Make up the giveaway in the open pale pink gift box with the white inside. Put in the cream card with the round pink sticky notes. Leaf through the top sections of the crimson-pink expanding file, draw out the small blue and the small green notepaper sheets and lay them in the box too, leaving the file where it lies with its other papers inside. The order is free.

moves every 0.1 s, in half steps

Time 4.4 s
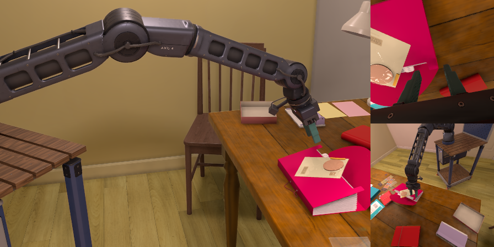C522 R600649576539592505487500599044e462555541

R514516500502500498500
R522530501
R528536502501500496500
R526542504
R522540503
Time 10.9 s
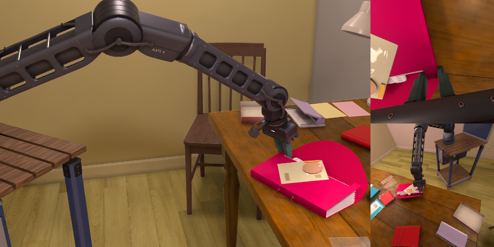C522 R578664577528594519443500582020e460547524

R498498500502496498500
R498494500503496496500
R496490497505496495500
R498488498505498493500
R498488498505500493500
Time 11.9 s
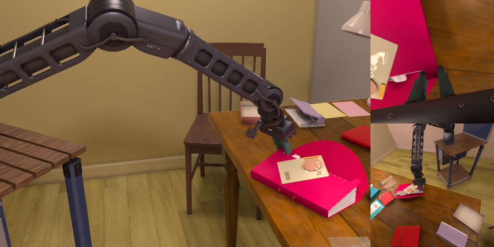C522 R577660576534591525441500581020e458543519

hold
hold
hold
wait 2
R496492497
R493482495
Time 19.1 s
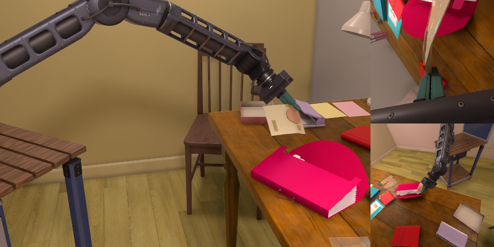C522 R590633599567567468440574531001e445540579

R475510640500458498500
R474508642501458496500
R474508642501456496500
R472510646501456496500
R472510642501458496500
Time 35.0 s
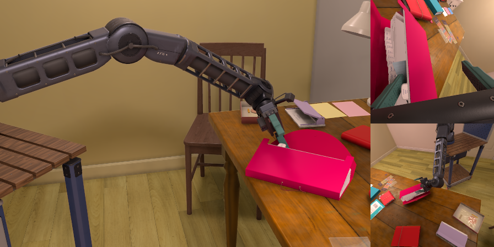C522 R574648564525544414467420450109e457564572

R478498515501492494500
R475500517499492492500
R473498519497490492500
R473500519495488493500
R475496521493486493500
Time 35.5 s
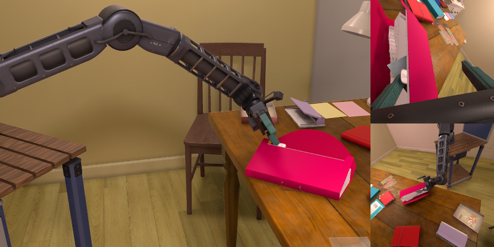C522 R569648568533541415466421448109e453555575

R475498517491486493500
R480498515493488493500
R484498512495490495500
R491500505
hold
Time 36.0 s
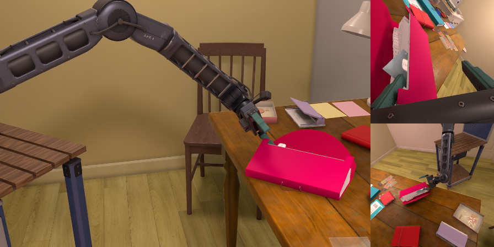C522 R565647570542536416467420449109e450550579

hold
hold
R501494504494498501500
R501488508488494502500
R504480515481488507500
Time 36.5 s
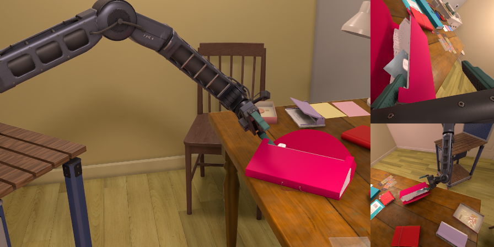C522 R565646572544532416469418452109e449551580

R507478519476484515500
R515480522474478525500
R521486525476474531500
R527490526479470535500
R528494528481470538500
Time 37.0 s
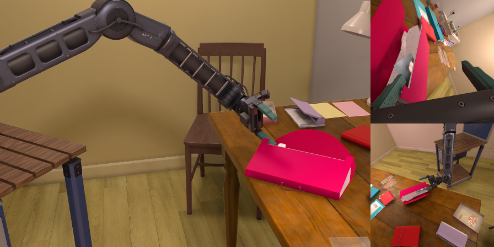C522 R569643577553528420495407465109e448551582

R526496530480470540500
R526500532480470540500
R524502532480470540500
R524504532481470538460
R519504527483476532460
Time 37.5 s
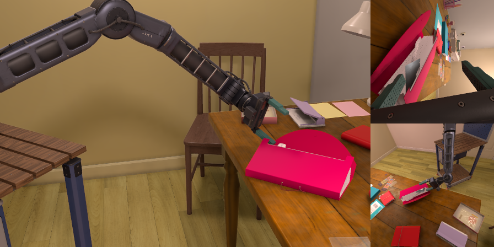C522 R574643584560534428530406482109e448550581

R513502520489482525460
R509504511494488513500
R503504506497494506460
R498510502500498502460
R496516501500500500460
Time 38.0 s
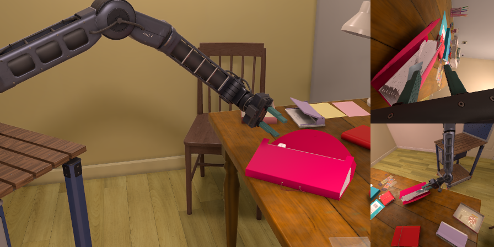C522 R576645586562536430539409488034e448550581

R492526501500500500479
R490536503
R486542502
R486546502
R486544502
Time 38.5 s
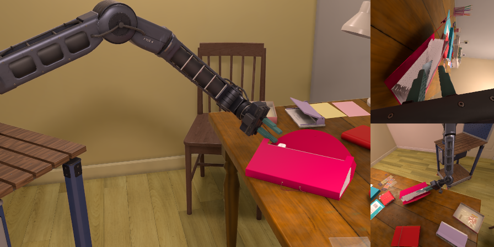C522 R573653586562536430539409488024e449553582

R488536502e506520501
R492522501
R496512499
hold
hold
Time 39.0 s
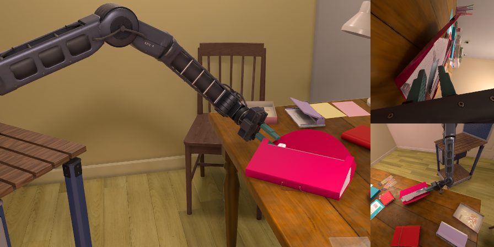C522 R572657586562536430539409488024e450556582

hold
R505502497
R509504491
R514508484
R519510478
R522512475
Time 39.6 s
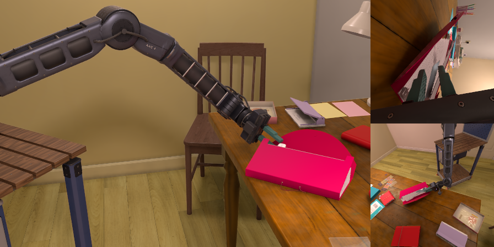C522 R574659583562536430539409488024e451558581

R524510475
R519508480
R514508486
R507506491
hold
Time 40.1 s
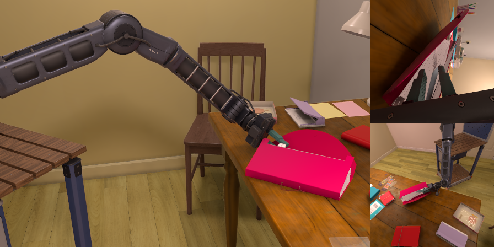C522 R578660580562536430539409488024e453561579

hold
R500498500500500500476
hold
hold
R500500500
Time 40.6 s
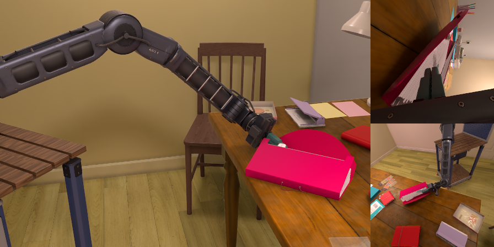C522 R578660580562536430539409488001e453561579

hold
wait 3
R501496504498498502500
R505494511498494502500
R505488519495486505500
R509484525493482507500
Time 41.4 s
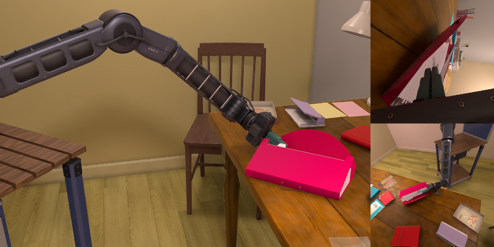C522 R579659582565536433541409491001e452560580

R508478527489478509500
R508478529486478510500
R506474527486478512500
R509474525486478512500
R505480519488482511500
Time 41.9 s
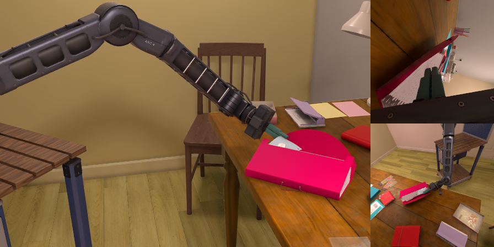C522 R580654587572535440548413506001e450555581

R504486515491486507500
R503490508495492503500
hold
hold
hold
R501496504506500497500
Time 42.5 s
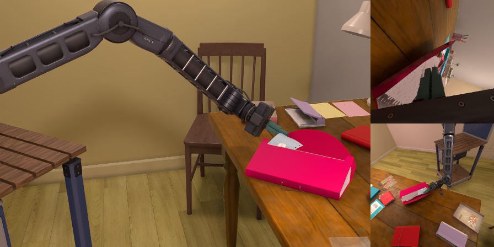C522 R581653589574536443550414512001e449553581

R503490510513502492500
R505480521525504483500
R508474531536504477500
R508468542544506472500
R510464548550506471500e492476497
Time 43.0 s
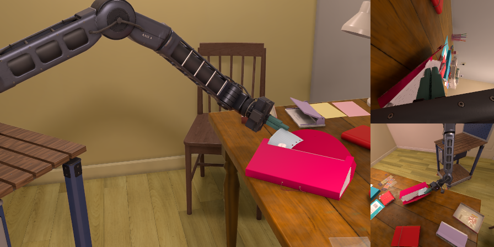C522 R582648594578536449539408493001e448550581

R509460556552504471500e491474495
R508456560552502475500
R497452564545494482500
R485446567538486491500
R472444575526478500500
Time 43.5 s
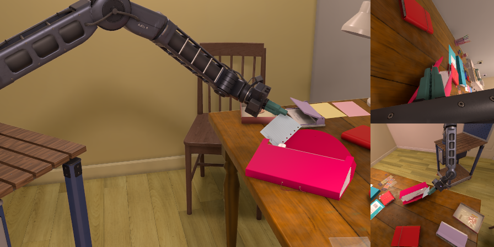C522 R583639607584539463524411460001e445542580

R464448586518472504500
R468464603509470505500
R474482620505472505500
R478498634501474504500
R481502641501474504500e495524534
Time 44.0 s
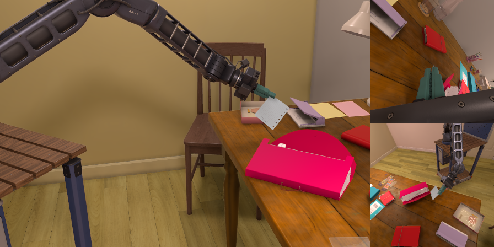C522 R576632630588544484535416459001e439534583

R483502641500474502500e497530536
R483504641500474502500
R480506643500474502500
R483504641502476502500
R482506645502476502500
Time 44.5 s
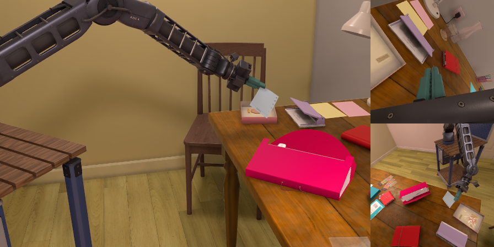C522 R573633661589546501544416467001e438542591

R482506643502476500500
R483508641500476500500
R483510635500476500500
R485520621500480502500e505574537
R490528602502484502500
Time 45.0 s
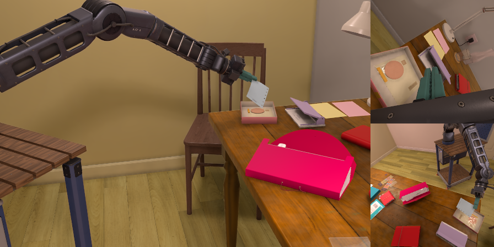C522 R570635689587546515549417474001e438555602

R496534570
R498530544
R499518520
R501508508
hold
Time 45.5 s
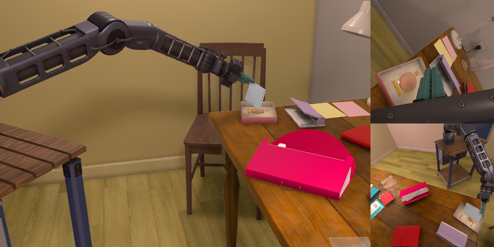C522 R569641701586547520551417476001e439566606

hold
hold
R503506496
R507514493
R514526490
R518534486
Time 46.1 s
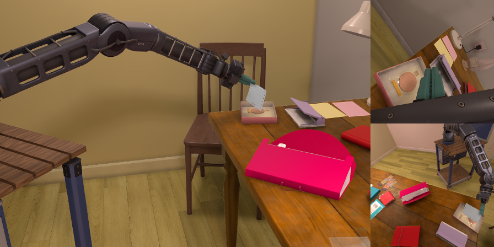C522 R570642701586547520551417476001e439568606

R518540484
R516542486502502500500
R509538495508504503500
R500540502511506506500
R493536509517510508500
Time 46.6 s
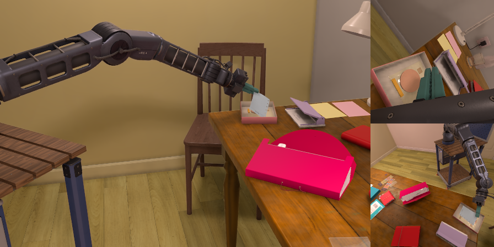C522 R573651699586547520551418474001e441575606

R488534514521512509500
R488536516525516511500
R488536513528518514500
R493536509534522517500
R495534503540526520512
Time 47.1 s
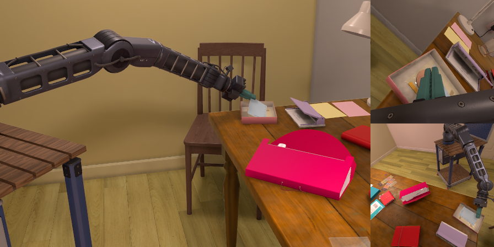C522 R571659701584551519553431451001e441581607

R497532504538526519500
R498522502532522515527
R498514502519514509500
R500506500509506505500
hold
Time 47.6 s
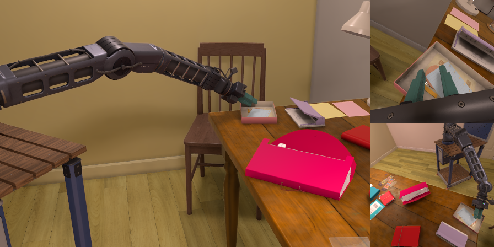C522 R570664702581555518551448431028e442586607

R500500500
hold
hold
hold
R498488500
R494476499e503476492
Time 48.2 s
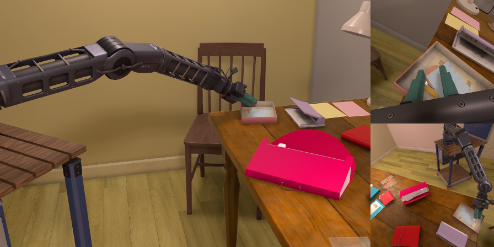C522 R570663702581556519551449431028e442586607

R490454497
R487440492500502500503
R489434476500506498500
R490438454502512498510
R496454423502520498500
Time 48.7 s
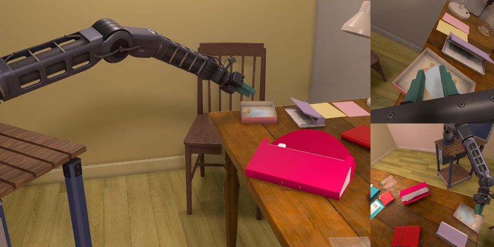C522 R568652698582555516549449429028e441572604

R500466395502528498518
R505480376502534498500e501424464
R506484366505536497508
R505488361505536497500
R505488361505538497508
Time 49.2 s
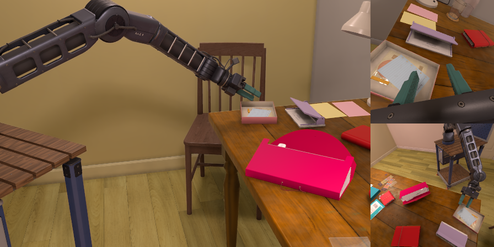C522 R568647669585553497527451417062e441554597

R505488361502538498500
R505488363502538498508
R503488363502538498500
R503488361505538497508e508464459
R503488361505538497500
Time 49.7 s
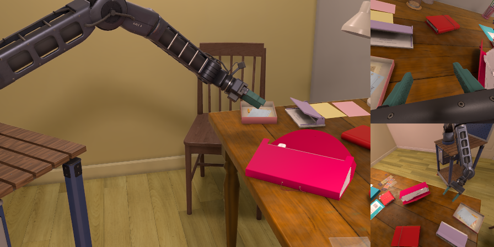C522 R569644642582552476505453412078e441544589

R503488361505538497508
R503488363502538498500
R503486363502538498508
R501488363502538498500
R501488363505538497508
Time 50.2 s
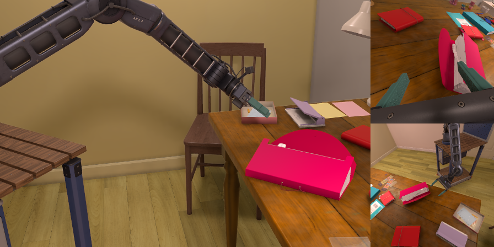C522 R569641609573551454476456414102e443538580

R500488365505538497500
R500490365505538497508
R501496375502534498500e518494456
R502504385498530498500e520504460
R506524412494520501500
